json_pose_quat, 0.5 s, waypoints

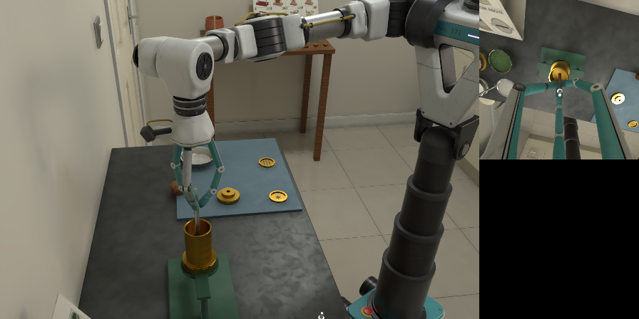R 713 -111 262, 2 5 -100, -72 -69 -5, 4, tips 0 -8 199, 9 5 200, -7 4 199. Base. Camera 1084 532 831, -51 -68 -53, -80 60 0
{"arm": {"position": [0.713, -0.111, 0.262], "rotation": [0.029, -0.919, 0.393, 0.000], "gripper": 0.004, "thumb": [0.000, -0.008, 0.199], "index": [0.009, 0.005, 0.200], "middle": [-0.007, 0.004, 0.199]}, "base": [0.000, 0.000, 0.000]}

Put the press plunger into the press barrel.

{"arm": {"position": [0.715, -0.108, 0.224], "rotation": [0.003, -0.920, 0.393, 0.001], "gripper": 0.000, "thumb": [0.000, -0.005, 0.198], "index": [0.004, 0.002, 0.198], "middle": [-0.003, 0.002, 0.197]}, "base": [0.000, 0.000, -0.001]}
